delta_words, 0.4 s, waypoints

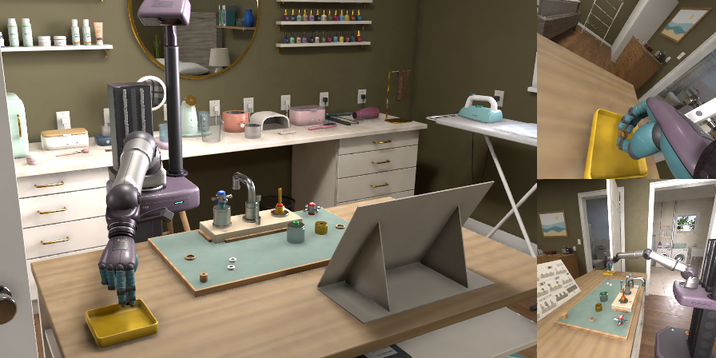R -305 612 1144, 3 98 -20, 12 -21 -97, 11, tips 15 31 125, 25 57 126, 6 58 125, -10 43 56, -22 41 51. Base. Camera 674, 0 28 96, 100 -1 0

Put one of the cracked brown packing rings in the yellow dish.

R right 6 down 29 away 5 tipaway 3 close 11t502511497i498494498m500497499r499500500l500500500
